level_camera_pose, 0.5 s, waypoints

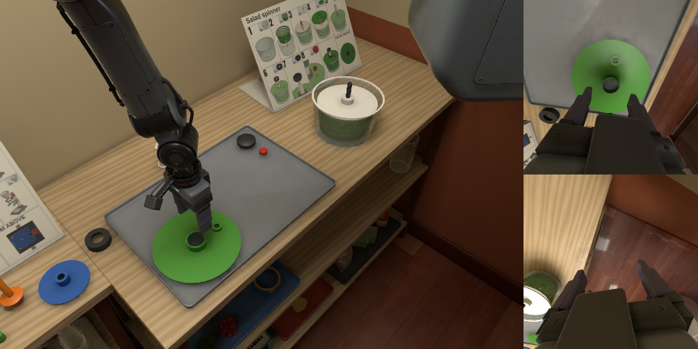R 617 592 1043, 0 100 0, 98 0 -22, 94. L -163 708 566, 0 100 0, 70 0 -71, 66. Base. Camera 1693, -2 72 70, 100 2 0
R654648511500600500598500478094 L459677391500600500570500429066 B500500500

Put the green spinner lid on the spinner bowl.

L454679386500600500570500429066
